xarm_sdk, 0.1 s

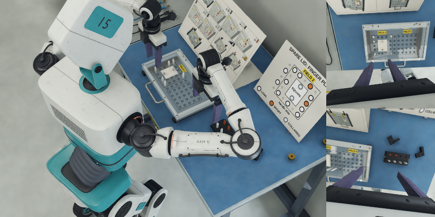R 354 -248 130, 0 0 -100, -36 -93 0, 128. L 396 49 146, -1 1 -100, -26 -96 0, 54. Base. Camera -398 -762 1402, 41 40 -82, 66 -75 -4
right.set_servo_cartesian([354.4, -248.4, 130.4, 179.8, 0.0, -21.1])
right.set_gripper_position(850)
left.set_servo_cartesian([396.3, 49.1, 146.4, -179.9, 0.7, -15.3])
left.set_gripper_position(361)
base.move(0.0, 0.0, 0.0)

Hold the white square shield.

right.set_servo_cartesian([354.4, -249.7, 130.4, 179.7, -0.2, -21.0])
left.set_servo_cartesian([430.0, 26.4, 120.5, -180.1, 0.2, -19.3])
left.set_gripper_position(349)
